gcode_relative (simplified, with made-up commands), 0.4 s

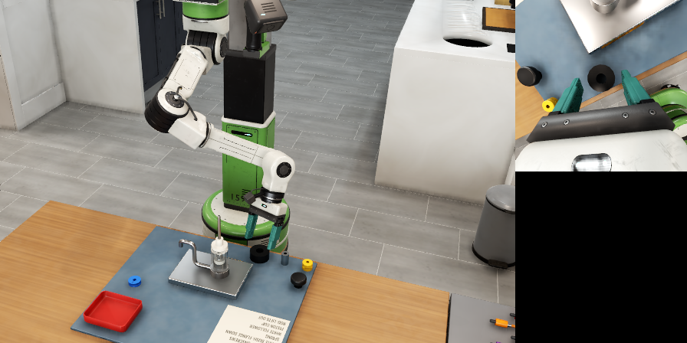R 686 310 70, 33 -11 -94, -32 -95 0, 71. Base. Camera 1951 704 1078, -82 -27 -51, -32 95 2

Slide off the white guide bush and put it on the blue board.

G91 G1 X30.0 Y-26.1 Z71.0 A-0.3 B-1.7 C5.4 S71.1
